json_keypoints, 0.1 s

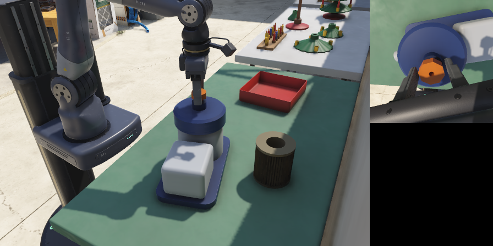R 463 122 208, 0 1 -100, 49 -87 -1, 50. Camera 903 -473 605, -54 64 -55, 79 61 -6
{"arm": {"points": [462.5, 120.8, 328.0, 445.5, 152.3, 208.2, 479.6, 91.1, 207.8]}}

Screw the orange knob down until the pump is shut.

{"arm": {"points": [460.9, 121.4, 328.0, 439.1, 148.6, 207.9, 484.4, 95.3, 208.0]}}
